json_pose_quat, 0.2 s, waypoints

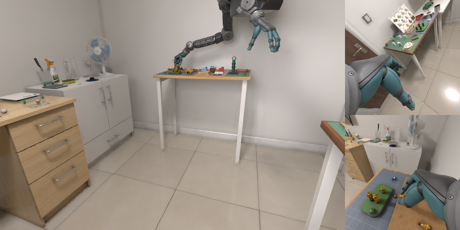R 305 -593 887, 27 38 -89, 75 -66 -5, 2, tips 16 35 124, 16 59 125, 7 45 63, -10 43 57. L 272 409 1039, 7 -4 -100, 27 -96 6, 96, tips 15 12 123, 21 -106 124, 4 -106 125, -13 -107 122. Base. Camera 970 1143 1063, -30 -89 -34, -94 34 -3
{"right": {"position": [0.305, -0.593, 0.887], "rotation": [0.120, -0.888, -0.393, -0.206], "gripper": 0.002, "thumb": [0.016, 0.035, 0.124], "index": [0.016, 0.059, 0.125], "middle": [0.007, 0.045, 0.063], "ring": [-0.010, 0.043, 0.057]}, "left": {"position": [0.272, 0.409, 1.039], "rotation": [0.025, 0.990, 0.138, 0.033], "gripper": 0.096, "thumb": [0.015, 0.012, 0.123], "index": [0.021, -0.106, 0.124], "middle": [0.004, -0.106, 0.125], "ring": [-0.013, -0.107, 0.122]}, "base": [0.000, 0.000, 0.000]}

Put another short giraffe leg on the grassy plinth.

{"right": {"position": [0.331, -0.573, 0.904], "rotation": [0.053, -0.930, -0.362, -0.027], "gripper": 0.000, "thumb": [0.017, 0.042, 0.122], "index": [0.017, 0.053, 0.123], "middle": [0.007, 0.045, 0.062]}, "base": [0.000, 0.000, 0.001]}
